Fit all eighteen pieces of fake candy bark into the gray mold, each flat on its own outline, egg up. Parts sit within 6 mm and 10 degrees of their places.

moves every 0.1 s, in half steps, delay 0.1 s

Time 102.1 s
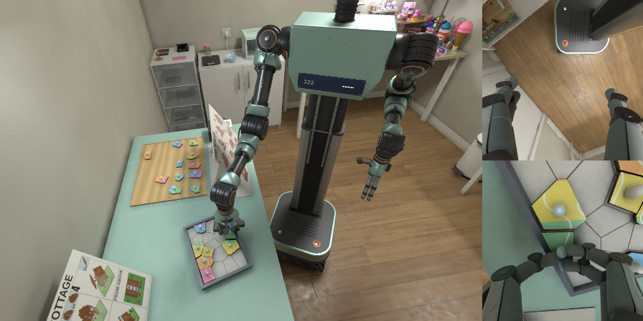C544 R479726375500600500400500493005t500486630i512511631m488506629e509651447 L629713419497600502544500590126t500575645i512426647m488426647e666644489

R498506501
R501508502
R501508502
R501508502
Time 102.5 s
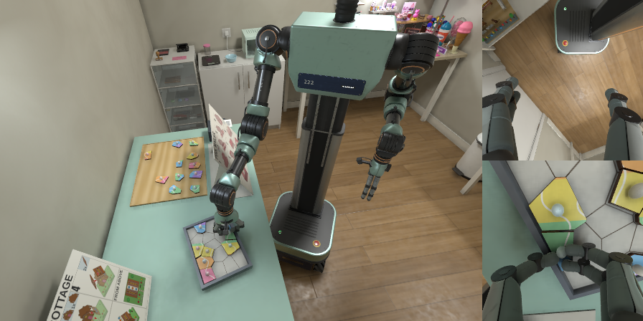C544 R479728375500600500400500493005t500486630i512511631m488506629e509651447 L629713419497600502544500590126t500575645i512426647m488426647e666644489

Rt500503499i500494497
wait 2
Rt500501499i500497498
Rt500500499i500499500
R501502502t500498500i500502500m500502500
Rt500497500i500503500m500503500
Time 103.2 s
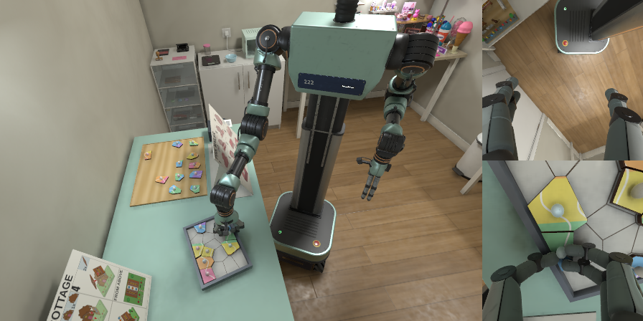C544 R479728375500600500400500493005t500486629i512511631m488506629e509651447 L629713419497600502544500590126t500575645i512426647m488426647e666644489

Rt500496500i500505500m500505500
R501498502t500492501i500508500m500511501
Rt500489502i500508500m500512501
Rt500489502m500510501
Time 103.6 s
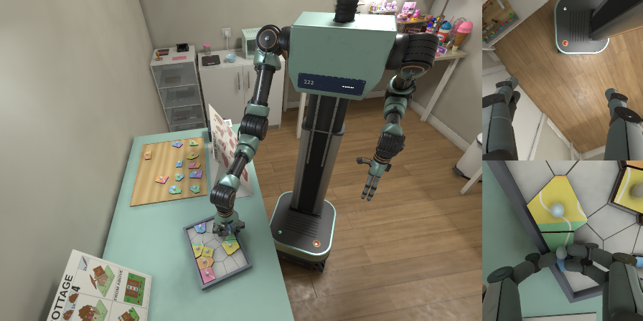C544 R479729375500600500400500493011t500484629i512514631m488509629e509650446 L629713419497600502544500590126t500575645i512426647m488426647e666644489

Rt500491502
Rt500494501
hold
Rm500501500
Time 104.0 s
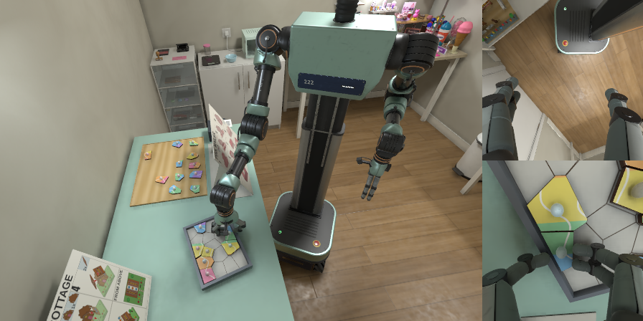C544 R479728375500600500400500493030t500474629i512521631m488520630e509650447 L629713419497600502544500590126t500575645i512426647m488426647e666644489

Rt500499501
R501496502t500500501
R501486502t500501501
R501472502t500502500
R496456500t500504499
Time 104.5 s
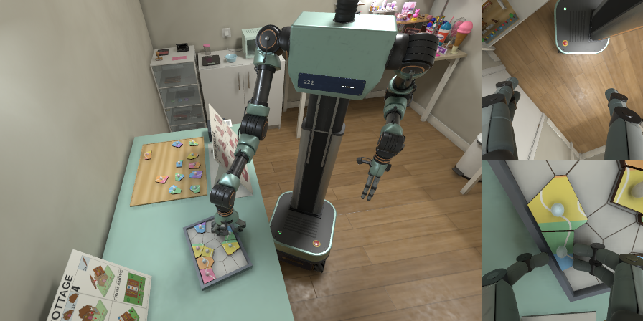C544 R479728375500600500400500493031t500473630i512521631m488521630e509651447 L629713419497600502544500590126t500575645i512426647m488426647e666644489

R483444497501502502500t500504499
R465436496501504502500t500503500
R445432494500506500500
R425432498500510500500
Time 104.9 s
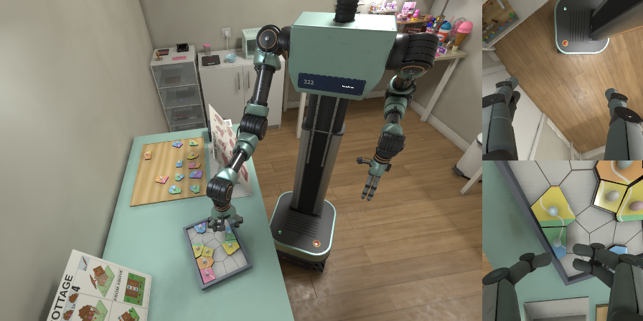C544 R476717375499600500400499494027t500477629i512521631m488521630e507651447 L629713419497600502544500590126t500575645i512426647m488426647e666644489

R407428508500512500500
R395430525500514500500
R393442541500514500500
R396458557500516500500
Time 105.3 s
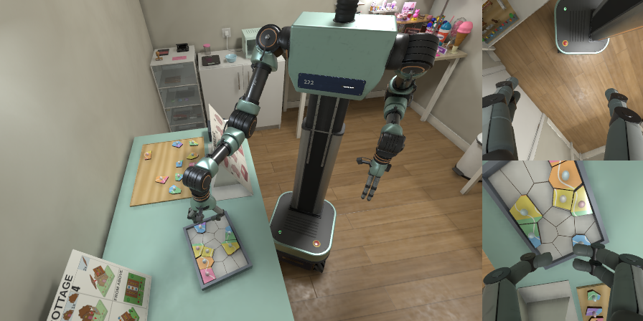C544 R458703376500600500400500502026t500478630i512521631m488521630e495645447 L629713419497600502544500590126t500575645i512426647m488426647e666644489

R403472576500518500500
R410486593500518500500
R423500607500516500500
R437510614500516500500
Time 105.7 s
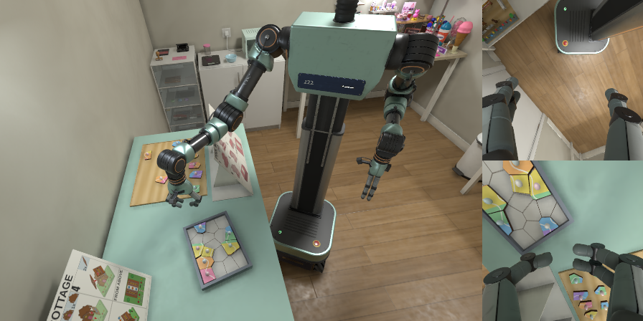C544 R440698388500600500401500513026t500478630i512521631m488521630e482642457 L629713419497600502544500590126t500575645i512426647m488426647e666644489

R452518618500516500500
R464524621500516500500
R476528622500514500500
R485532627500514500500
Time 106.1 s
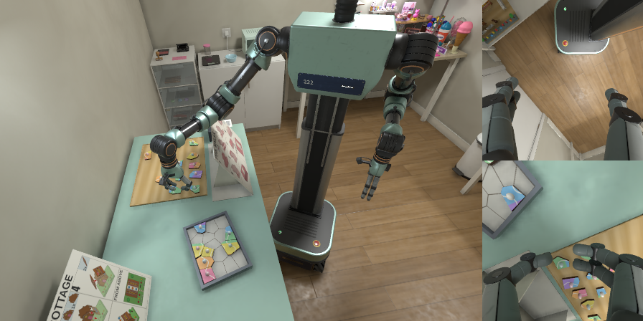C544 R426701414500600500403500526026t500478630i512521631m488521630e473643479 L629712419497600502544500590126t500575645i512426647m488426647e666644489

R494532625500514500500
R502534628500514500500
R508538626500514500500
R513542623500512500500
